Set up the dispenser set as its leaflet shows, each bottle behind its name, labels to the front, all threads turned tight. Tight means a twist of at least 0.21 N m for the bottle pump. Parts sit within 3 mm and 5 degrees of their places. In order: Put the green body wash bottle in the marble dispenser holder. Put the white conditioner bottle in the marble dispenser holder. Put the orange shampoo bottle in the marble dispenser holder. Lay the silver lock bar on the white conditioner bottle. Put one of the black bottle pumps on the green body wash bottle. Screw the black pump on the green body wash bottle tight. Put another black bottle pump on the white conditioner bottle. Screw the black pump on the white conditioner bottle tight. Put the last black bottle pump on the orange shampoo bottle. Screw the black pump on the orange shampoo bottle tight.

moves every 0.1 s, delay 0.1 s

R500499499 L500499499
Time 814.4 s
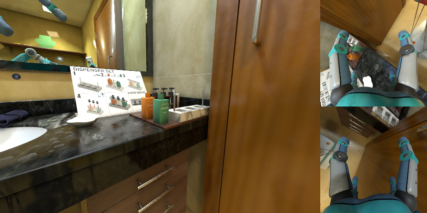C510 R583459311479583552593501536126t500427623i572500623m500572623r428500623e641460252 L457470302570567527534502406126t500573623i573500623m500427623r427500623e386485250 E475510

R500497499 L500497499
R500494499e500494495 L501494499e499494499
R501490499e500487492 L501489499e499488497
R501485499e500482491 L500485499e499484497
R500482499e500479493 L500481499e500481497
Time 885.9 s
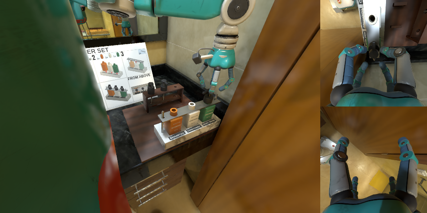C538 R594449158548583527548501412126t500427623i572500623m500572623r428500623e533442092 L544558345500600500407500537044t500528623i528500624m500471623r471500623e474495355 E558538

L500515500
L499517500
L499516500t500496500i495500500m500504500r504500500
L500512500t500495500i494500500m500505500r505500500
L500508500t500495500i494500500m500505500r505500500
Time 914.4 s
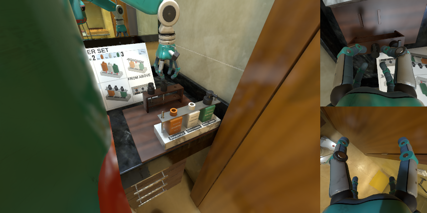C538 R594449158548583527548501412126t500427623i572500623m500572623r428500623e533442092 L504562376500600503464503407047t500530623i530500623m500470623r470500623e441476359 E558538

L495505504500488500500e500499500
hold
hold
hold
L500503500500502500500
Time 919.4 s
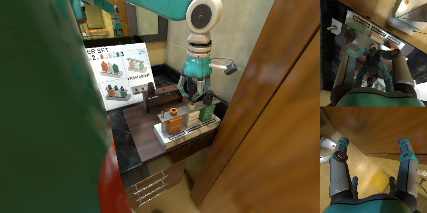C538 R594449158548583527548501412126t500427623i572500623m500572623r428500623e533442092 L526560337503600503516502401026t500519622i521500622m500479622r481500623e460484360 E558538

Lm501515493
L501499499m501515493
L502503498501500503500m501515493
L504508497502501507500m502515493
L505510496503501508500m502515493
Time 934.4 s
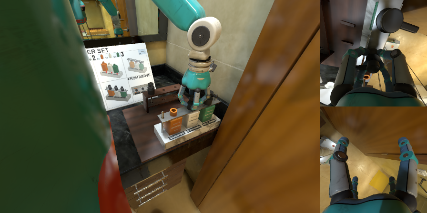C538 R594449158548583527548501412126t500427623i572500623m500572623r428500623e532442092 L527570336500600500600500496026t500520623i521500623m500480623r481500623e474471359 E558538

Lt500497499i495500499m499505499r504500499
Lt500501500i501500500m500499500r499500500
Lt500502500i502500500m500498500r498500500
Lt500503500i503500500m500497500r497500500
Lt500504500i504500500m500496500r496500500
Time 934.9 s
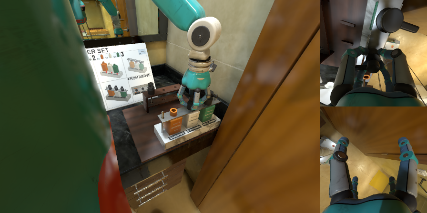C538 R594449158548583527548501412126t500427623i572500623m500572623r428500623e532442092 L527570336500600500600500496031t500523623i524500623m500478623r479500623e474471359 E558538

Lt500506500i506500500m500494500r493500500
Li504500500
hold
hold
hold
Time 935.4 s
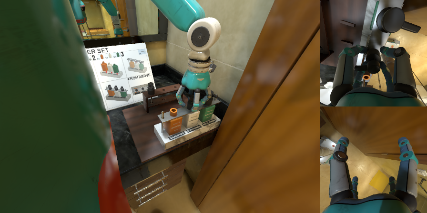C538 R594449158548583527548501412126t500427623i572500623m500572623r428500623e532442092 L527570336500600500600500496043t500529623i529500623m500472623r472500623e474471359 E558538

L500498499
L500496499
L500489500
L500481500500499500500
L499476500500495500500
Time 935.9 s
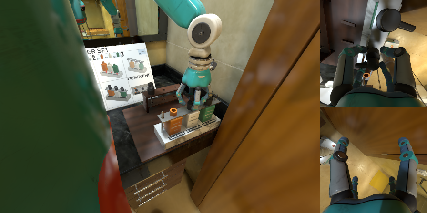C538 R594449158548583527548501412126t500427623i572500623m500572623r428500623e532442092 L527566336500600500600500497043t500529623i529500623m500472623r472500623e473469359 E558538

L499475500500488500500
L499482500499473500500
L500490500499458500500e498494500
L499496500499449500500
L500498499499446500500
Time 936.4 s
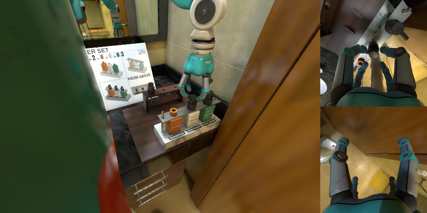C538 R594449158548583527548501412126t500427623i572500623m500572623r428500623e532442092 L527558336500600500586500552043t500529623i529500623m500472623r472500623e470465359 E558538

L500499499499445500500
L500499500499445500500
L500498500499444500500e500500500
L499499500499444500500
L500499500499444500500
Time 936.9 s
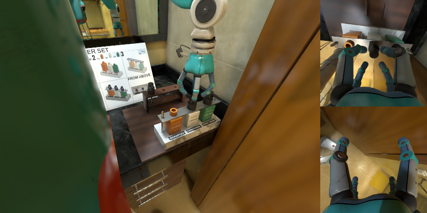C538 R594449158548583527548501412126t500427623i572500623m500572623r428500623e532442092 L527558336500600500501500600043t500529623i529500623m500472623r472500623e469466359 E558538

L499498500499444500500
L499498500499445500500e500500500
L500499500499445500500
L501499500499444500500
L499499500499444500500
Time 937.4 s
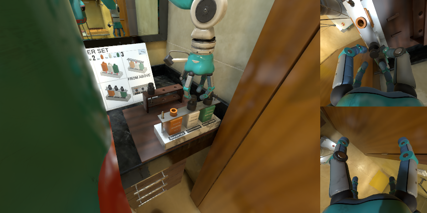C538 R594450158548583527548501412126t500427623i572500623m500572623r428500623e532442092 L527558336500600500415500553043t500529623i529500623m500472623r472500623e469468360 E558538

L499498500499444500500
L499498500499445500500e499502500
L500498500499445500500
L500498499499444500500
L500499499499444500500
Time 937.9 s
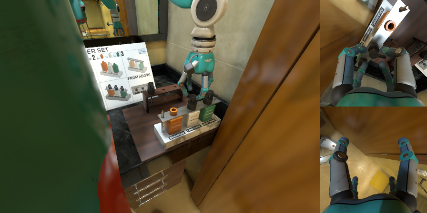C538 R594449158548583527548501412126t500427623i572500623m500572623r428500623e533442092 L527557336500600499411500455043t500529623i529500623m500472623r472500623e467469360 E558538

L499499500500444500500e500502500
L499499500500445500500
L500498500499448499500
L500499500499459499500
L500499500500472500500e501499500
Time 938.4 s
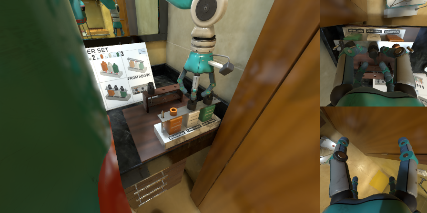C538 R594449158548583527548501412126t500427623i572500623m500572623r428500623e533442092 L527557336500600500484500401043t500529623i529500623m500472623r472500623e466470360 E558538

L499499499500485500500
hold
hold
hold
L500502500
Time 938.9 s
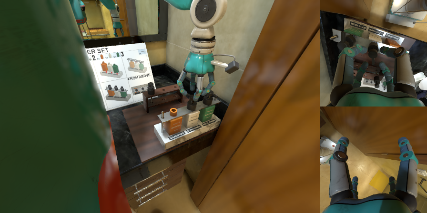C538 R594449158548583527548501412126t500427623i572500623m500572623r428500623e532442092 L527558336500600500497500400043t500529623i529500623m500472623r472500623e467470360 E558538

L500506500
L499511501
L499516502
L499518501
L500518499t500495500i495500500m500505500r504500500
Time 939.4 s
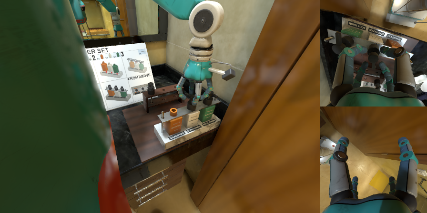C538 R594449158548583527548501412126t500427623i572500623m500572623r428500623e532442092 L527565337500600500497500400043t500529623i529500623m500472623r472500623e468474360 E558538

L500513500t500494500m500506500r505500500
L500508500t500494500i494500500r505500500
L500504500t500494500i494500500m500506500r505500500
Lt500494500i494500500m500506500r505500500
Lt500499500i497500500m500506500r505500500
